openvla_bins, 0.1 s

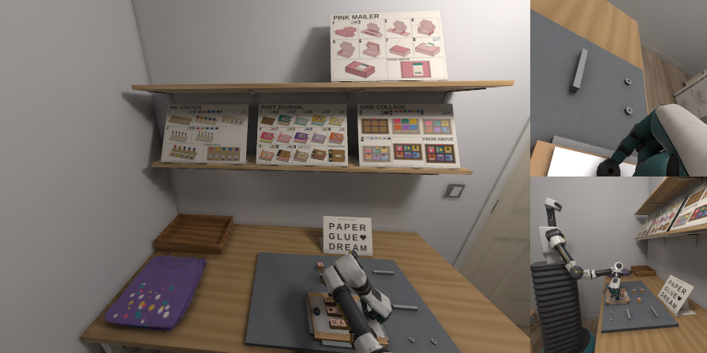R 386 496 635, 2 93 37, 91 13 -38, 10, tips 14 30 124, 15 64 125, 7 45 63, -10 42 56, -22 42 51. Base. Camera 757, 0 -93 -37

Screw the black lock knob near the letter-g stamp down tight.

128 127 128 129 94 115 37 128 126 128 128 130 128 128 128 128 128 128 128 128 128 128 128 128 128
